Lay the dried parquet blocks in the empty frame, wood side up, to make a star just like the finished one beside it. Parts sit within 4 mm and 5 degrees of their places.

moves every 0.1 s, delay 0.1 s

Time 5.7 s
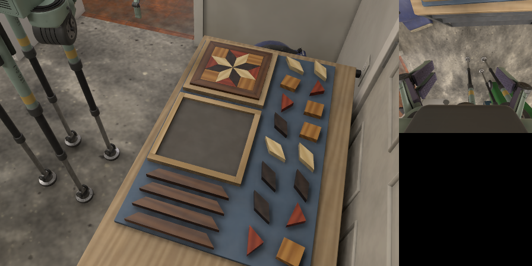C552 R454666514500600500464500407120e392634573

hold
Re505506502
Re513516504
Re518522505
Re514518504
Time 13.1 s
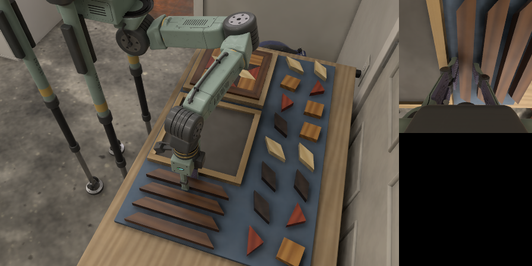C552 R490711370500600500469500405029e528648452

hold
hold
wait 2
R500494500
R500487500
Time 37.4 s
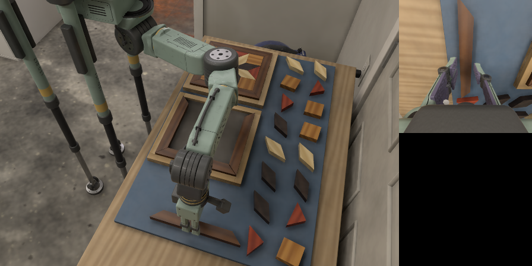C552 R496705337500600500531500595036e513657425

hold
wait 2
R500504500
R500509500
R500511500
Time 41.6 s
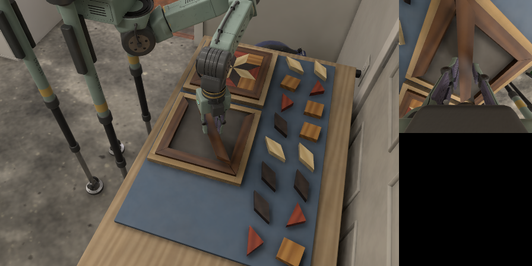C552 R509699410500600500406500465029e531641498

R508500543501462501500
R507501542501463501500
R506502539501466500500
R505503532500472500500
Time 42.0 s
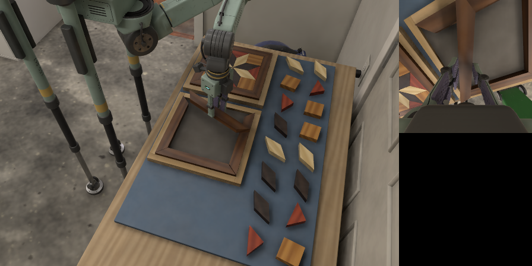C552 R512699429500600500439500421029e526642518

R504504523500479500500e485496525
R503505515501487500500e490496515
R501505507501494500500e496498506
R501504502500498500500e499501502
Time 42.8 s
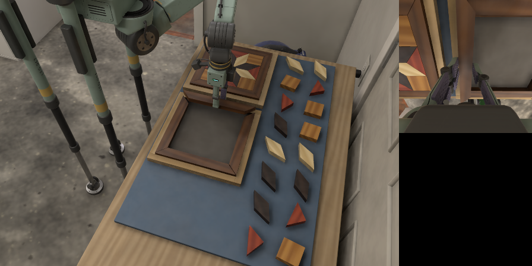C552 R514702440500600500469500405029e519641530

hold
hold
R500501500
R500503500
R500504500
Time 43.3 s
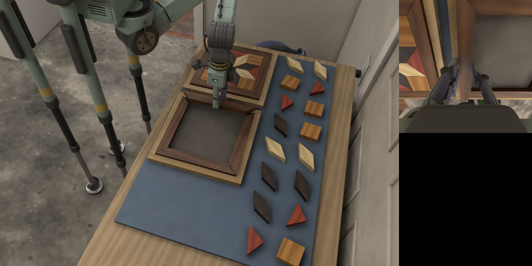C552 R514703440500600500469500405029e519641530

R500505500
R499505500
R499504499
R499504498
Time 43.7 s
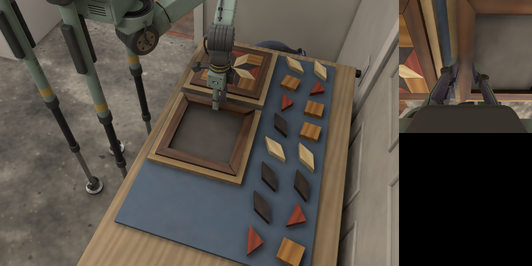C552 R513705440500600500469500405029e520642530

R500505499
R500506500
R500505501
R500504501
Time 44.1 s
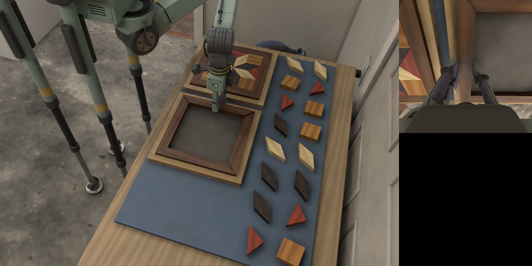C552 R513707440500600500469500405029e520643530

R501503501
R501503501500500500510
R500501500500500500504
R500500500
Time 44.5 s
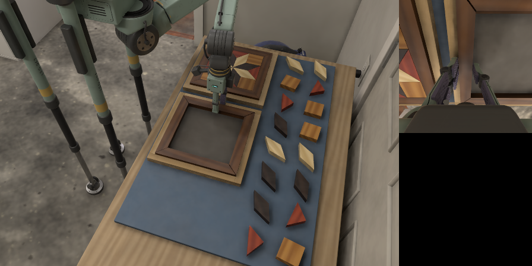C552 R513709440500600500469500405032e520644530

hold
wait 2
R500495500
R500489500500500500530
R502483500
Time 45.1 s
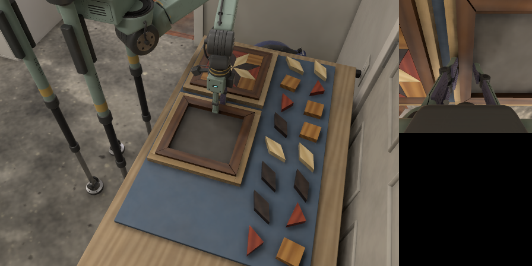C552 R513708440500600500469500405033e520644530

R506481500
R516485500e497494500
R527492500500501500500
R540497500
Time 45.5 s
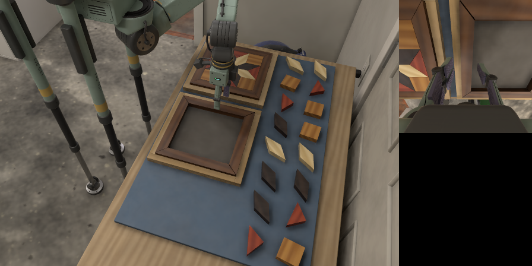C552 R517701440500600500469500405056e519641530

R549499500500501500500
R557500499500501500500e507507493
R560500500500502500500e508506490
R560500500500502499500e509506488
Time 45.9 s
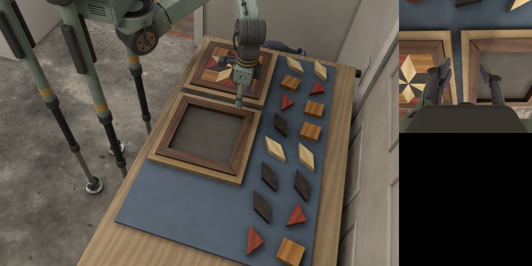C552 R536700440499600500467500405063e521644529

R559501499e511507484
R559501499500501499500e512507481
R560500500500502499500e512505478
R561501500e512506476
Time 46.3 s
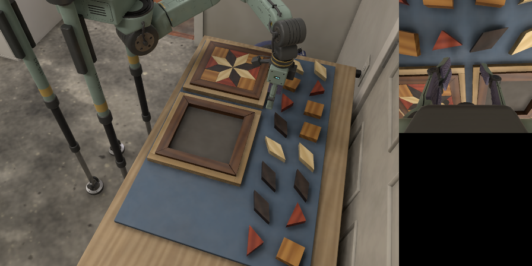C552 R561700440499600500465499406063e526647523

R558503500500502498500e513507473
R553506499e512508473
R545508499e510508475
R533509499500501499500e507506480
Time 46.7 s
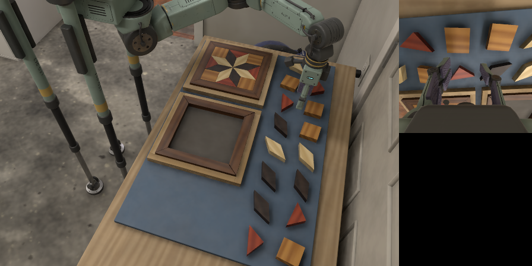C552 R585701440499600500463499407063e531650512

R521509499e505506487
R510506499
R504504500
R501502500
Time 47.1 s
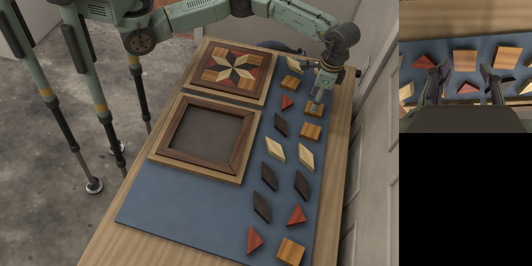C552 R594705440499600500462499408063e533653505

hold
hold
hold
R501504500
R501508500
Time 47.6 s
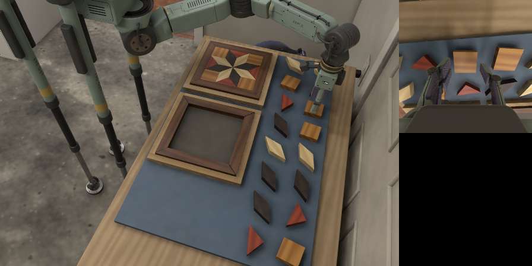C552 R595705440500600500462500408063e533653505

R500510499
R500509499
R500508500
R500505500
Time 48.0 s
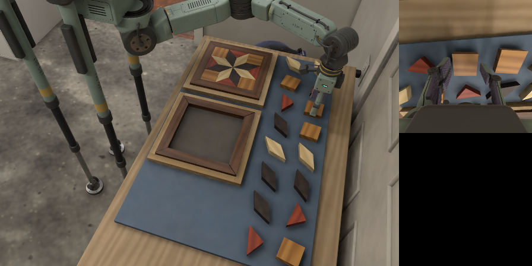C552 R595709440500600500462500408063e534655506

R500502500
hold
R500500500500500500488
hold
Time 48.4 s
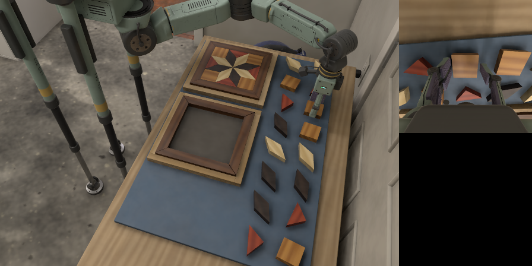C552 R595710440500600500462500408063e534656506

hold
hold
hold
hold
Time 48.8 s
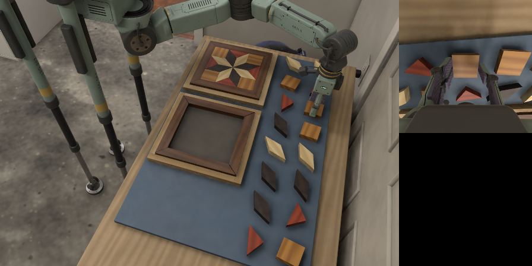C552 R595710440500600500462500408055e534656506

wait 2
R500494500
R500487500
R500479500
R498476500500501500500e497486498
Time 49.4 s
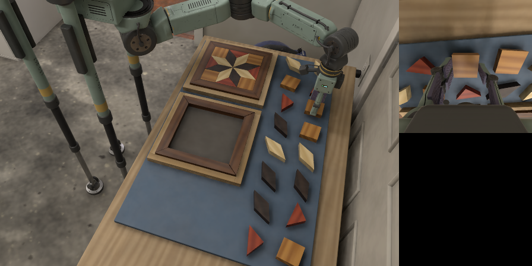C552 R595708440500600500462500408054e534655506

R492479498500505500500
R485485497500509500500
R472492494500517500500
R461497492500524500500
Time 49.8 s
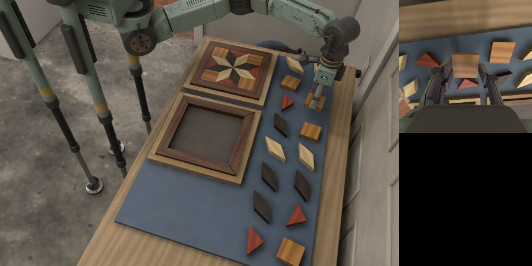C552 R592699439500600500456500410054e532650506

R450499488500531500500e494497518
R444500487500535501500e494498517
R441500487501537501500e496501513
R441501487501537501500e498503508
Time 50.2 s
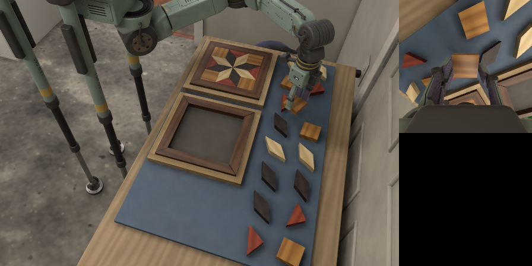C552 R572698434501600500423501436054e530649514

R440500486500537501500e499503505
R440500487500537502500e500504502
R442501487500536502500e502505498
R447503488500534501500e504507493
